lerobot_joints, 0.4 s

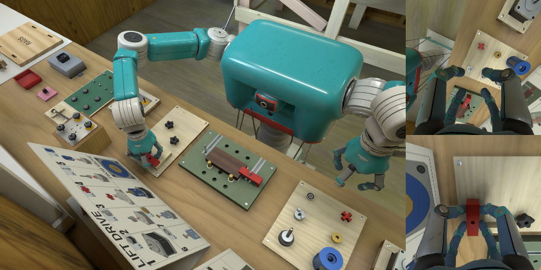R joints 108 54 -83 82 107 -91 -83, 549 -197 35, -1 0 -100, -70 71 0, 31, tips 0 -24 123, 21 0 123, 0 21 123, -24 0 123. L joints 153 90 -111 115 -51 98 121, 358 315 177, 0 0 -100, 34 94 0, 46, tips 0 29 123, 29 0 123, 0 -30 123, -29 0 123. Torso joints 231. Base. Camera 768 258 735, -44 -42 -79, -61 79 -7
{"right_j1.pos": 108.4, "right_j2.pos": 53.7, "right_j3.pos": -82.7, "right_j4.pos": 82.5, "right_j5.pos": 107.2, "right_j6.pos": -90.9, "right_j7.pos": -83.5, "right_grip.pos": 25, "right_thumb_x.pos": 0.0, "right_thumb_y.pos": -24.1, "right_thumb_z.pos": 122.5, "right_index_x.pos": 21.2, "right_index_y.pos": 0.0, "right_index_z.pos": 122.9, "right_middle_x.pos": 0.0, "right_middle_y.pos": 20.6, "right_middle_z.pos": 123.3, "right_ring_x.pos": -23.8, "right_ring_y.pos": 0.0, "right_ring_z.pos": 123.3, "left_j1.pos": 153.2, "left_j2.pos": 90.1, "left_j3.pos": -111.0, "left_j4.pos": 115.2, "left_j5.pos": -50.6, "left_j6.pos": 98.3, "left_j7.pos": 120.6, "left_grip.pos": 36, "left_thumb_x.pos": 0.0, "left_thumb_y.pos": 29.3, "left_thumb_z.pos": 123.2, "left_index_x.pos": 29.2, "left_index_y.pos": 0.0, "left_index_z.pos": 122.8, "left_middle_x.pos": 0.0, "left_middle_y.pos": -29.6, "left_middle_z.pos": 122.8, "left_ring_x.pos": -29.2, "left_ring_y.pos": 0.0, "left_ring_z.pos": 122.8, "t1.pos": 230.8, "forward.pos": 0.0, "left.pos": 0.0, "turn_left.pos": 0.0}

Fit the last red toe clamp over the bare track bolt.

{"right_j1.pos": 111.9, "right_j2.pos": 53.5, "right_j3.pos": -81.1, "right_j4.pos": 81.3, "right_j5.pos": 109.5, "right_j6.pos": -94.9, "right_j7.pos": -82.8, "right_grip.pos": 11, "right_thumb_x.pos": 0.0, "right_thumb_y.pos": -10.7, "right_thumb_z.pos": 116.8, "right_index_x.pos": 2.2, "right_index_y.pos": 0.0, "right_index_z.pos": 113.9, "right_middle_x.pos": 0.0, "right_middle_y.pos": 2.1, "right_middle_z.pos": 113.3, "right_ring_x.pos": -5.2, "right_ring_y.pos": 0.0, "right_ring_z.pos": 113.6, "left_j1.pos": 153.2, "left_j2.pos": 90.1, "left_j3.pos": -111.1, "left_j4.pos": 115.2, "left_j5.pos": -50.6, "left_j6.pos": 98.2, "left_j7.pos": 120.6, "left_grip.pos": 37, "left_thumb_x.pos": 0.0, "left_thumb_y.pos": 29.6, "left_thumb_z.pos": 123.2, "left_index_x.pos": 29.5, "left_index_y.pos": 0.0, "left_index_z.pos": 122.9, "left_middle_x.pos": 0.0, "left_middle_y.pos": -29.9, "left_middle_z.pos": 122.9, "left_ring_x.pos": -29.5, "left_ring_y.pos": 0.0, "left_ring_z.pos": 122.9, "t1.pos": 231.1, "forward.pos": -0.1, "left.pos": 0.0, "turn_left.pos": 0.0}
